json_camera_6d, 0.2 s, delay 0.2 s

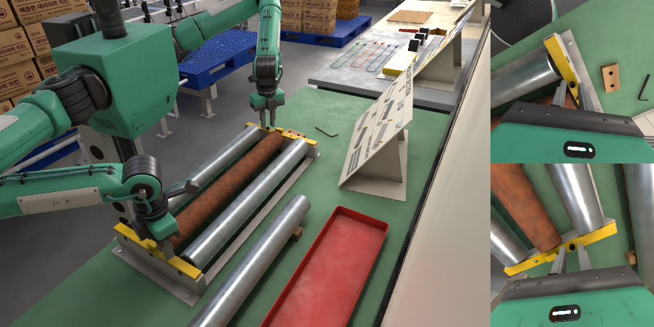R -181 195 737, 6 80 59, 65 42 -64, 22. L 81 -142 1168, 6 80 60, 94 -26 24, 24. Base. Camera 1517, -6 -80 -59
{"right": {"position": [-0.181, 0.195, 0.737], "rotation": [0.759, -0.423, 0.495, 0.648, 0.420, -0.635], "gripper": 0.022}, "left": {"position": [0.081, -0.142, 1.168], "rotation": [-0.348, -0.545, 0.762, 0.935, -0.257, 0.243], "gripper": 0.024}, "base": [0.000, 0.000, 0.000]}

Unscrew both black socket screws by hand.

{"right": {"position": [-0.181, 0.205, 0.743], "rotation": [0.766, -0.418, 0.489, 0.640, 0.426, -0.639], "gripper": 0.000}, "left": {"position": [0.082, -0.135, 1.173], "rotation": [-0.343, -0.547, 0.763, 0.937, -0.253, 0.240], "gripper": 0.000}, "base": [0.000, 0.000, 0.000]}
